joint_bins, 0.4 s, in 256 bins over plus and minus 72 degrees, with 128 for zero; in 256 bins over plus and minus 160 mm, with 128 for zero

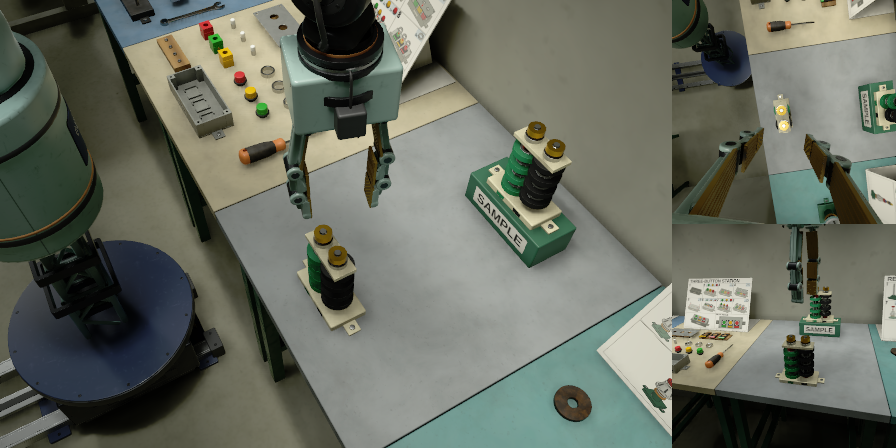R joints 54 29 113 1 37 52, 425 -550 313, 0 1 -100, 96 -29 0, 80. Torso joints 227. Camera 159 -1014 970, 29 52 -81, 87 -49 0

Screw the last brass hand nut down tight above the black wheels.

done
